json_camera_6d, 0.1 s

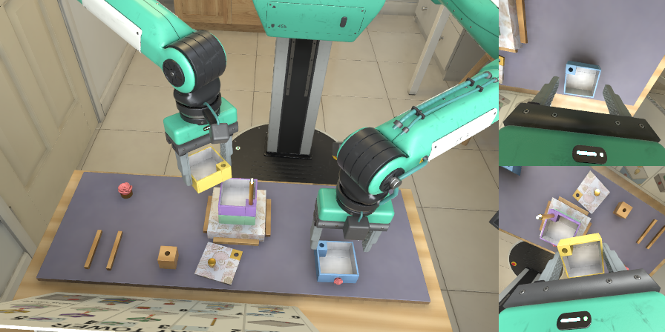R -75 5 701, 2 74 68, -83 39 -40, 69. L 160 134 690, -3 68 73, 100 5 0, 82. Base. Camera 1432, 3 -68 -74
{"right": {"position": [-0.075, 0.005, 0.701], "rotation": [0.560, 0.554, -0.615, -0.828, 0.389, -0.404], "gripper": 0.069}, "left": {"position": [0.160, 0.134, 0.690], "rotation": [0.039, -0.732, 0.680, 0.999, 0.050, -0.003], "gripper": 0.082}, "base": [0.000, 0.000, 0.000]}

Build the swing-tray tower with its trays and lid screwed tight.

{"right": {"position": [-0.044, -0.016, 0.687], "rotation": [0.261, 0.627, -0.734, -0.965, 0.170, -0.198], "gripper": 0.067}, "left": {"position": [0.160, 0.134, 0.690], "rotation": [0.039, -0.732, 0.681, 0.999, 0.050, -0.003], "gripper": 0.082}, "base": [0.000, 0.000, 0.000]}
